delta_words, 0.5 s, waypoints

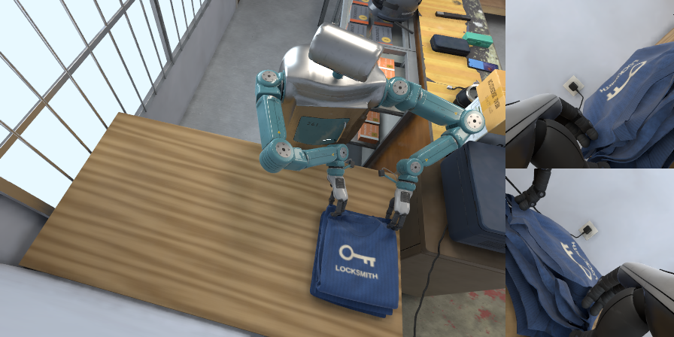R 359 975 371, -10 91 -41, 9 -40 -91, 32, tips 15 23 124, 21 70 125, 4 71 125. L 573 974 321, -10 91 -41, 19 42 89, 32, tips 15 -23 124, 21 -70 125, 4 -70 125. Base. Camera 1045, 4 87 49, 100 -4 0

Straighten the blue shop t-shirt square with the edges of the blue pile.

R right 2 up 1 away 13 tipaway 5 tipright 1 close 19t501513497i500493499m500496499 L right 4 up 2 away 12 tipaway 5 tipright 1 close 1t500500500i500500500m500499500 B500500500
